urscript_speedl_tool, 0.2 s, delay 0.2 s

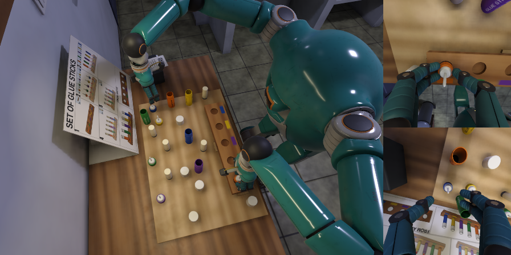R -178 669 527, 1 100 -1, 54 -1 -84, 49, tips 0 -34 145, 12 32 147, -12 32 147. L 153 721 206, -1 100 0, -22 0 98, 22, tips 0 18 145, 12 -21 146, -12 -20 146. Base. Camera 780, -1 87 49, 100 1 0

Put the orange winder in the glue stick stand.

speedl(in_tool([0.000, 0.000, 0.000, 0.00, 0.00, 0.00]), a=5) # right
rq_move(154) # right
set_thumb([0.000, 0.000, 0.000]) # right
set_index([0.000, 0.000, 0.000]) # right
set_middle([0.000, 0.000, 0.000]) # right
speedl(in_tool([0.001, 0.000, 0.016, 0.00, 0.00, 0.00]), a=5) # left
rq_move(240) # left
set_thumb([0.000, 0.000, 0.000]) # left
set_index([0.000, 0.000, 0.000]) # left
set_middle([0.000, 0.000, 0.000]) # left
set_base([0.000, 0.000, 0.00])
